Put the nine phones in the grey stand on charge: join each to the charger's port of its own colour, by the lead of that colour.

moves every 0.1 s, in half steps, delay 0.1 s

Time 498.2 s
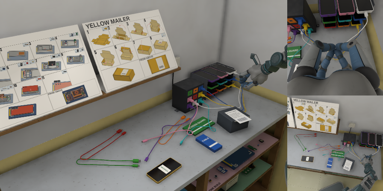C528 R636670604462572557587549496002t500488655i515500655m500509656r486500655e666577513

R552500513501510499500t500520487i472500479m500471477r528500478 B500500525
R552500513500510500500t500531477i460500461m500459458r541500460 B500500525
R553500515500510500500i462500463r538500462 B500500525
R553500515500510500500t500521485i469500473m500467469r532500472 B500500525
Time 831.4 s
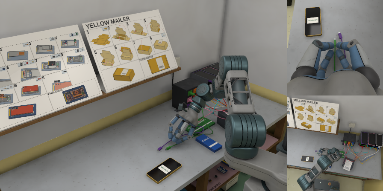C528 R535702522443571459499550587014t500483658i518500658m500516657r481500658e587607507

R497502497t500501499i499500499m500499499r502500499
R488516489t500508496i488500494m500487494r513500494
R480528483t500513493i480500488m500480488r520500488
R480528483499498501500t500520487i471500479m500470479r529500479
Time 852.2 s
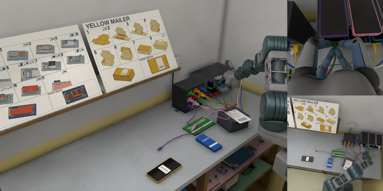C528 R611688630458570557586550502016t500474657i526500657m500509655r491500655e638597538

R499502499m500526503r475500503
R505502493m500510502r489500502
Rm500499500r501500500
R502500496r506500500
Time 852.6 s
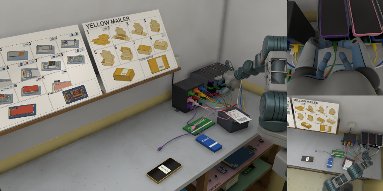C528 R611688629458569558586551502038t500474657i526500657m500531658r468500657e639597538

R502498496m500496500
R506496495
R508492491496500498500
R512488487493500495500m500499500
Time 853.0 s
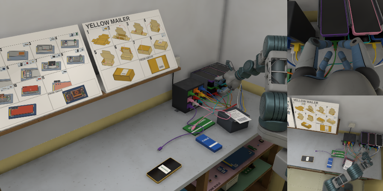C528 R612687628458570558586551502033t500474657i526500657m500526657r474500657e639597537

R518484478
R521486473
R515492481
hold
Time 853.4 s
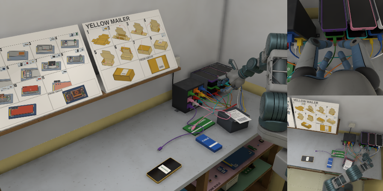C528 R616685624459572556587549501032t500474657i526500657m500526657r474500657e640593534

hold
R500500500
R503494497
R508472491
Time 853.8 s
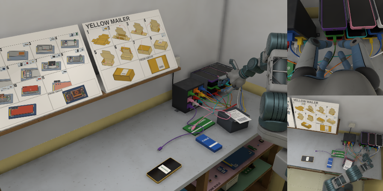C528 R616684623459572556587549501032t500474657i526500657m500526657r474500657e640593533

R510448481500498500500
R495430459500488500500
R481428442500480500500
R475440442500478500500
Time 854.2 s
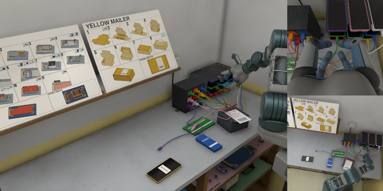C528 R616673617456572554587549506032t500474657i526500657m500526657r474500657e640588527

R476456452499480501500
R476464457499482501500
R474464456500482500500
R464460441500474500500
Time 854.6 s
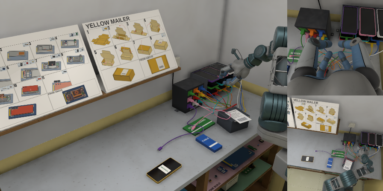C528 R611663606449572548585549517032t500474657i526500657m500526657r474500657e638582518

R451460429497464500500
R442472426497460500500
R438486430499460501500
R436498434500460500500
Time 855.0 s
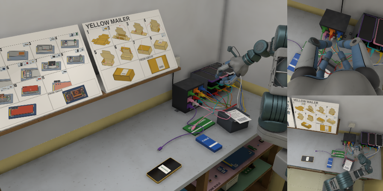C528 R600656591439572533579549538032t500474657i526500657m500526657r474500657e636579511

R437504438500460500500
R436506439499460501500
R436506439499460501500
R436506439499462501500
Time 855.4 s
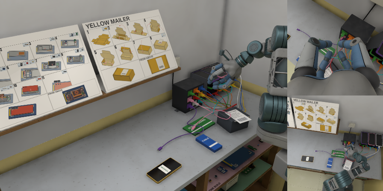C528 R586657578432572514565549559032t500474657i526500657m500526657r474500657e633579510

R437506438500462500500
R436506437500460500500
R436508439500460500500
R433516439499462501500
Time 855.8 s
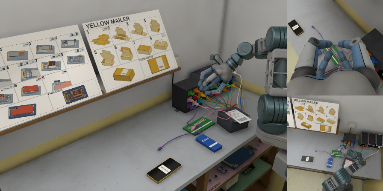C528 R572658564431572495545549575032t500474657i526500657m500526657r474500657e629580512

R430526439499462501500
R431540441500462500500
R433548442500464500500
R434554446500468500500
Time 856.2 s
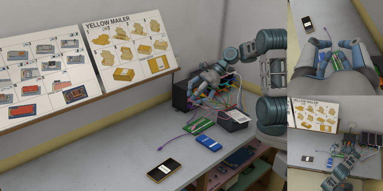C528 R558665550435572475522549584032t500474657i526500657m500526657r474500657e623583516

R435556448500468500500
R435556448500468500500
R437556449500470500500
R439556452500472500500
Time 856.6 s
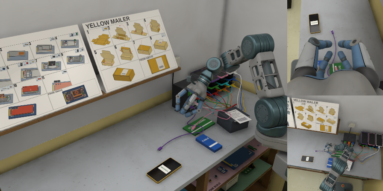C528 R542679537445572458499549587032t500474657i526500657m500526657r474500657e609592523

R443558457500476500500
R450558462501482501500
R455554468501486501500
R463546474501490501500
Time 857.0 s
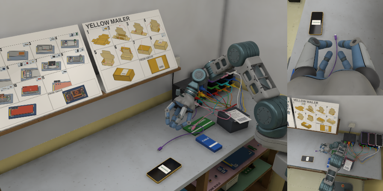C528 R532690529451572451487549586032t500474657i526500657m500526657r474500657e601599526

R473540481500494500500
R481528487500496500500
R489514494
R496506496
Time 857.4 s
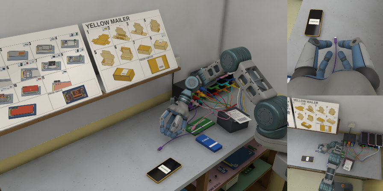C528 R527697526453572448482550585032t500474657i526500657m500526657r474500657e595606527

hold
hold
hold
R489512491499496501500t500504500i495500500m500495500r505500500
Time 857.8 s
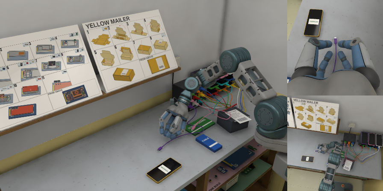C528 R526698525453572449482549585032t500474657i526500657m500526657r474500657e594606527

R480524480499494501500
R484520485t500504500m500495500
R493510493500498500500t500504500i495500500m500495500r505500500
R489514491500496503500t500504500i496500500m500496500r504500500
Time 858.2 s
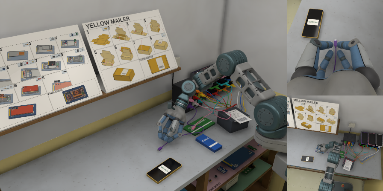C528 R524701523454571447480550584023t500479657i521500657m500521657r479500657e591610527

R480528483500494503500t500503499i495500498m500495498r505500498
R483530483t500514493i479500488m500478488r521500488
R491522490t500504498i492500496m500492496r508500496
R493514493t500511494i482500490m500482490r518500490
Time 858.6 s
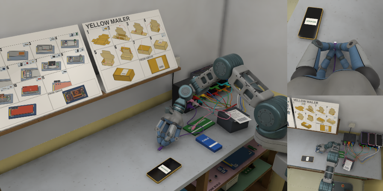C528 R520706520455571445477550583004t500487654i511500653m500511654r489500653e588614528

R492510491t500511494i481500489m500481488r519500489
R495508491t500506497i489500494m500489494r511500494
R499508496t500492504i509500504m500508504r491500504
R500508500t500495503i505500502m500504502r495500502
